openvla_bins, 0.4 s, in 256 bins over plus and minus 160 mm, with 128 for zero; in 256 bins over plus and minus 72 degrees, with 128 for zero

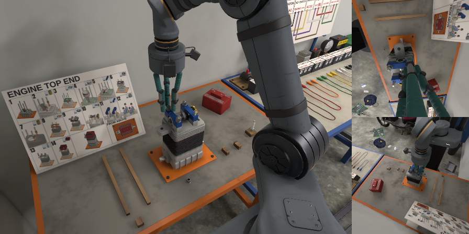R -25 -36 731, -1 76 65, -93 -25 29, 23. Base. Camera 684, 2 -76 -65

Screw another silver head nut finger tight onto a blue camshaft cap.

128 128 128 128 128 128 0 128 128 128
